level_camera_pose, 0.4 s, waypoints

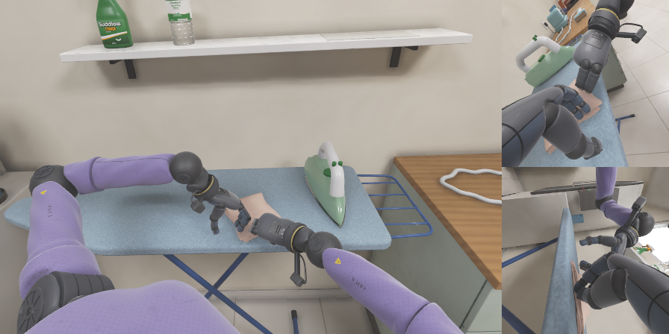R 6 523 556, -14 64 76, -87 -45 21, 0, tips 17 37 105, 26 42 106, 7 42 106. L -82 507 556, -13 99 -4, -92 -13 -38, 44, tips 16 -10 106, 26 -70 106, 7 -70 106. Camera 1420, -2 51 86, 100 5 0
R501631389486564576413455521000t500500500i500500500m500500500 L480627389487599496408487462044t500500500i500500500m500500500

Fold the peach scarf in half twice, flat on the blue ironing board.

Rt501511496i500492496m500496498 L479631389487599496408487462044i500500501
